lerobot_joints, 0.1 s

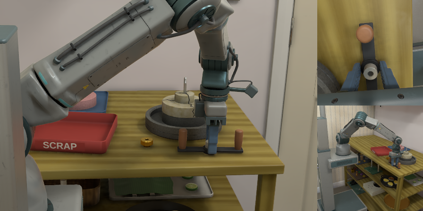R joints 89 52 53 97 -48 57 -104, 381 -433 18, 0 0 -100, -100 7 0, 35. Torso joints 492. Base. Camera -789 -176 519, 94 -10 -32, -10 -99 2
{"j1.pos": 88.7, "j2.pos": 51.6, "j3.pos": 52.9, "j4.pos": 96.9, "j5.pos": -47.9, "j6.pos": 56.9, "j7.pos": -104.1, "grip.pos": 32, "t1.pos": 491.7, "forward.pos": 0.0, "left.pos": 0.0, "turn_left.pos": 0.0}

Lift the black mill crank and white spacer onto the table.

{"j1.pos": 88.6, "j2.pos": 51.4, "j3.pos": 52.6, "j4.pos": 97.3, "j5.pos": -48.3, "j6.pos": 56.3, "j7.pos": -103.6, "grip.pos": 51, "t1.pos": 491.6, "forward.pos": 0.0, "left.pos": 0.0, "turn_left.pos": 0.0}
